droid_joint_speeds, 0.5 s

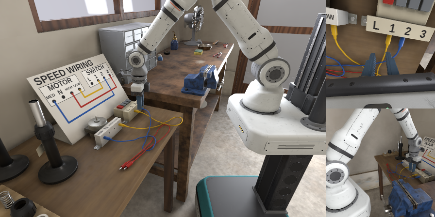R joints 7 37 105 0 37 2, 587 -61 83, 1 0 -100, -15 -99 0, 21. Torso joints 505. Camera 479 738 514, 0 -87 -49, -100 0 0

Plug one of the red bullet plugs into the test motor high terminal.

[-0.44, 0.05, -0.08, 0.01, 0.03, -0.38, 0.81, 0.000]
